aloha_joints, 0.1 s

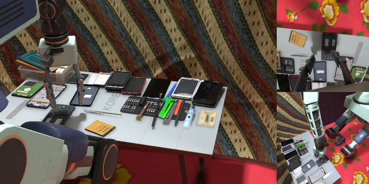R joints 14 82 22 103 71 -22 -103, 438 45 56, 7 -1 -100, -36 93 -3, 66. Torso joints 166. Camera -516 -461 644, 84 26 -48, 28 -96 -2
[0.248, 1.424, 0.378, 1.791, 1.240, -0.391, -1.797, 0.48, 0.166]

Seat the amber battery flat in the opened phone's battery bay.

[0.266, 1.399, 0.330, 1.840, 1.112, -0.362, -1.841, 0.48, 0.166]
